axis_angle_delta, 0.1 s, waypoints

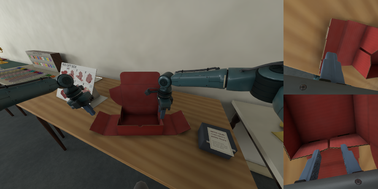R 523 -114 863, 2 0 -100, 100 3 2, 41. L 521 274 871, 2 -36 -93, 1 -93 36, 0. Base. Camera 118 0 1243, 85 -1 -53, -1 -100 0

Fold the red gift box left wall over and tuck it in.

right position: -0.5 -0.1 -0.9; rotation: -0.11 0.99 0.06 1.0; gripper: 4.2
left position: 0.0 2.0 -4.0; rotation: -0.99 0.08 -0.08 4.6
base: 0.0 0.0 0.0
